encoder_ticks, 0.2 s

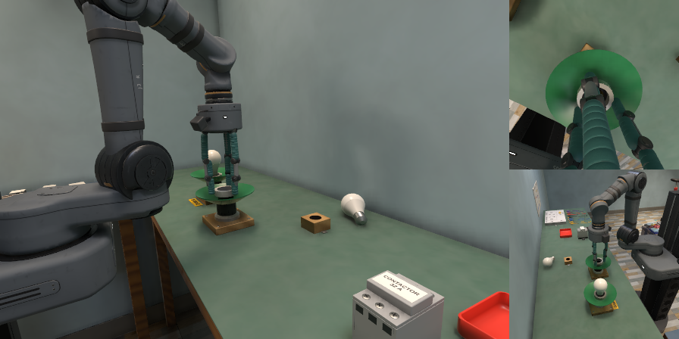R joints 12 -35 -7 125 -20 73 -78, 415 53 97, -1 0 -100, 99 -17 -1, 51. Torso joints 606. Camera 173 -582 281, 45 87 -21, 88 -47 -6
2187,1646,1973,3472,1817,2880,1164,51,606

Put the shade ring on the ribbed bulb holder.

2183,1653,1978,3483,1824,2862,1190,48,606
